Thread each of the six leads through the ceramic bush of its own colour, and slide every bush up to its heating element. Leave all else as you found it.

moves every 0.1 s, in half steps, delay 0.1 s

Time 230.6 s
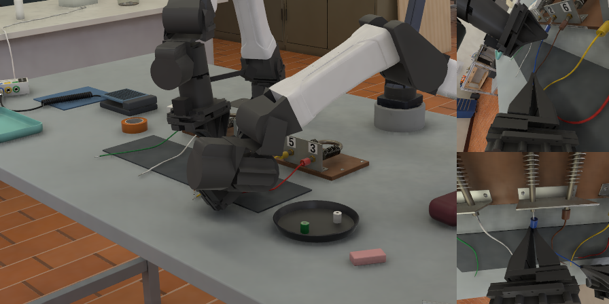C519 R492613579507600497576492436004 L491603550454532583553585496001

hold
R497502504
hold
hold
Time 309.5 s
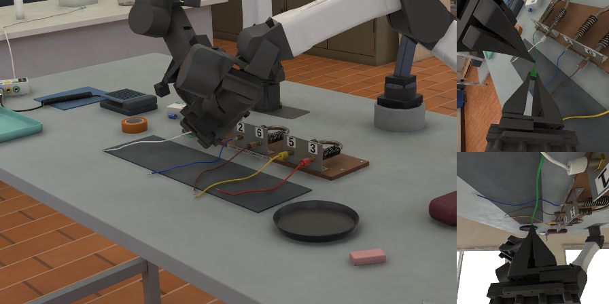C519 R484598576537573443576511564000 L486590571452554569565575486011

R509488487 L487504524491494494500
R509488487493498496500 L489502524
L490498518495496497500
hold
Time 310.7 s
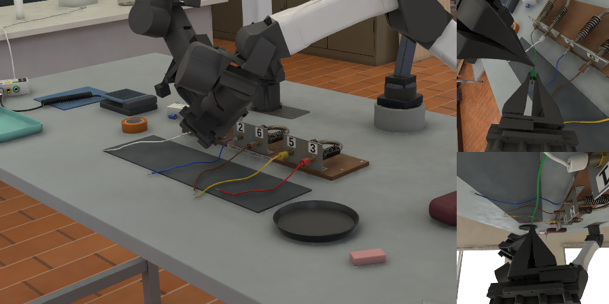C519 R485597576538573443576511564000 L485592574453558566568572485011

R515486489494500491500 L504484511497514516500
hold
R510488490495500493500 L504484511500510512500
L502484509
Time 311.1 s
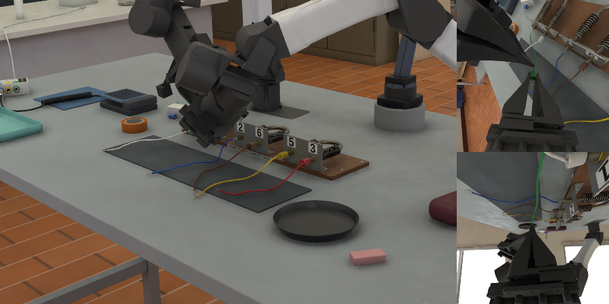C519 R486597576540571442576509564000 L485592574453557567564574482011

hold
L500484508
hold
hold
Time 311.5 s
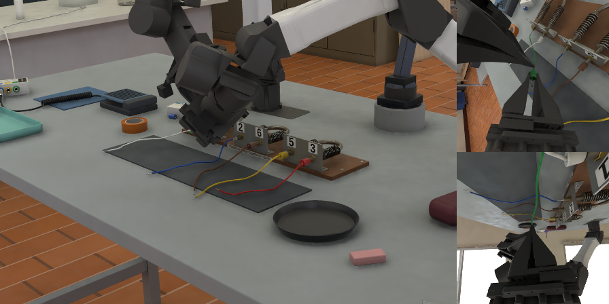C519 R486597576540571442576509564000 L486592574453557568563575481011

hold
hold
hold
hold
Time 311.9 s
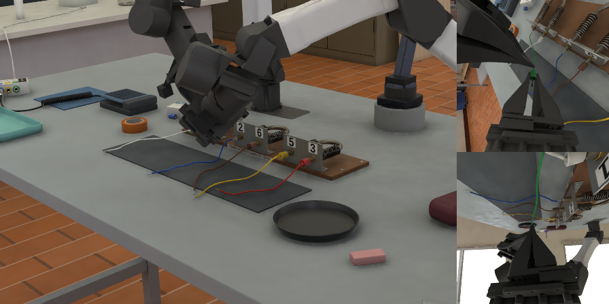C519 R486597576540571442576509564000 L486592574453557568563575481011

hold
hold
hold
L505466497500504508500
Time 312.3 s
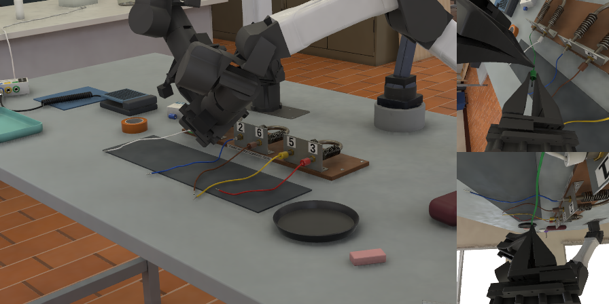C519 R486597576540571442576509564000 L486592574453557568563575481011

L509448484500502510500
L515440475
L521434467
L522428460
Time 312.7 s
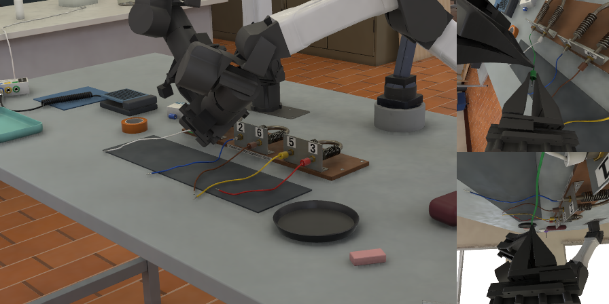C519 R486597576540571442576509564000 L486592573453557568563575481011

L523424458
L522424462
L520426471
hold
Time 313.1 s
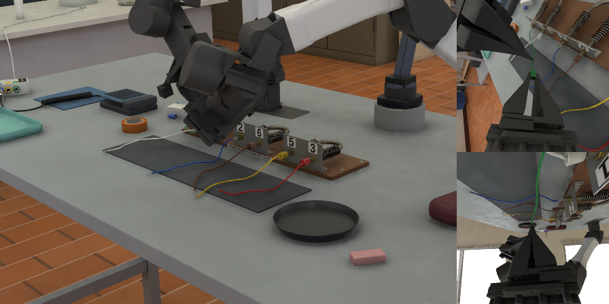C519 R486597576540571442576509564000 L488589567453557567564575481011

hold
hold
hold
hold
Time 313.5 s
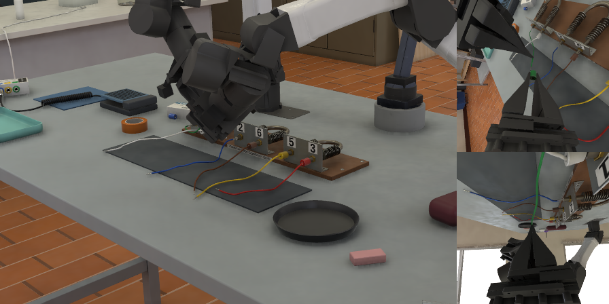C519 R486597576540571442576509564000 L489588566453557568564575481011

hold
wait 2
R492498500500512498500
R480506506506524499500
R469512510511538498500
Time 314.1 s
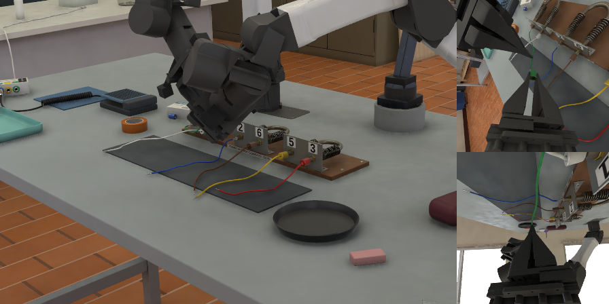C519 R486597576540571442577508563000 L490588566454557568564575481011

R461518511515548497500
R455526511520554494500
R447528508522558494500
R438518496520562494500
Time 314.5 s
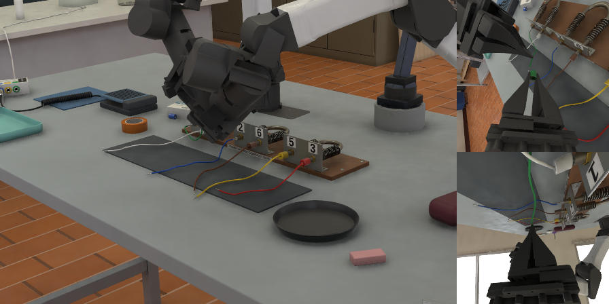C519 R482599577532574441587501549000 L490588566454557568564575481011

R429508488517564495500
R427506487517566495500
R427498487515566497500
R431498488515566497500
